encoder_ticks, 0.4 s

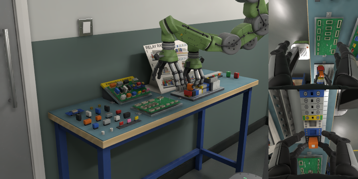R joints -60 23 17 61 136 126 16, 333 243 77, -1 0 -100, -100 1 1, 45, tips 18 -30 147, 18 31 146, -18 19 147, -18 -20 147. L joints 58 -24 71 66 118 150 -122, 279 519 163, 0 0 -100, 100 -4 0, 126, tips 18 74 147, 18 -74 147, -18 -74 147, -18 74 147. Torso joints 831. Base. Camera -622 1595 545, 69 -66 -29, -69 -72 -1
1365,2311,2237,2745,3590,3487,2231,45,18,-30,147,18,31,146,-18,19,147,-18,-20,147,2711,1779,2858,2801,3395,3753,655,126,18,74,147,18,-74,147,-18,-74,147,-18,74,147,831,0,0,2048

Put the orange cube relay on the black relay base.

1365,2313,2231,2742,3597,3475,2238,45,18,-30,147,18,31,146,-18,6,143,-18,-6,142,2711,1779,2858,2800,3395,3753,655,126,18,74,147,18,-74,147,-18,-74,147,-18,74,147,831,0,0,2048
